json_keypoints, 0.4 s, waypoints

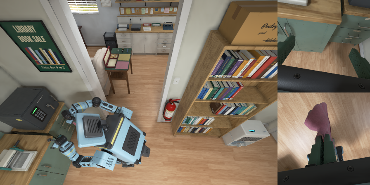R 564 -14 231, 7 -11 -99, 0 -99 11, 3. L 661 234 187, 75 8 -66, 11 -99 -1, 108. Base. Camera -315 346 1430, 20 -61 -77, -96 -28 -2
{"right": {"points": [555.0, -1.3, 349.6, 563.7, -2.6, 229.4, 563.7, -25.4, 231.8]}, "left": {"points": [571.0, 224.2, 265.4, 667.7, 170.5, 186.3, 654.2, 298.0, 187.1]}, "base": [0.0, 0.0, 0.000]}

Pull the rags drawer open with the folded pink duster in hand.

{"right": {"points": [554.8, -1.1, 349.8, 563.5, -4.0, 229.8, 563.4, -23.9, 231.9]}, "left": {"points": [570.8, 224.3, 265.4, 667.6, 170.5, 186.4, 654.1, 298.0, 187.1]}, "base": [-2.7, 2.8, -0.224]}
